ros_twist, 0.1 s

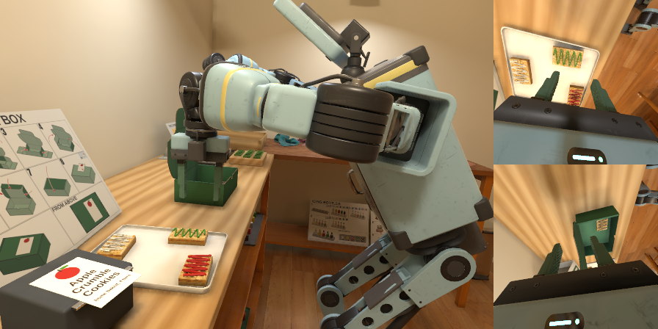R 610 -163 232, 4 33 -94, -100 3 -3, 54. L 469 374 119, 0 0 -100, -100 -6 0, 60. Base. Camera 287 994 326, 13 -97 -22, -99 -15 5

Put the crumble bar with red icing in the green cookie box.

right_twist: {linear: {x: 0.000, y: 0.000, z: 0.000}, angular: {x: 0.00, y: 0.00, z: 0.00}}
right_gripper: {position: 0.054}
left_twist: {linear: {x: -0.069, y: 0.239, z: 0.001}, angular: {x: 0.01, y: -0.02, z: 0.11}}
left_gripper: {position: 0.060}
cmd_vel: {linear: {x: 0.000, y: 0.000}, angular: {z: 0.00}}
